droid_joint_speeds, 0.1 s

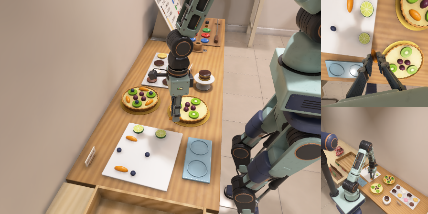R joints -14 40 6 119 -10 22 7, 422 134 85, -1 0 -100, 35 -94 0, 16. Torso joints 427. Base. Camera 336 775 678, 16 -74 -65, -97 -22 1

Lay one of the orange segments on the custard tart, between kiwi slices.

[0.59, -0.08, 0.07, 0.23, -0.18, -0.16, -0.60, 0.90, 0.000, 0.000, 0.000, 0.00]
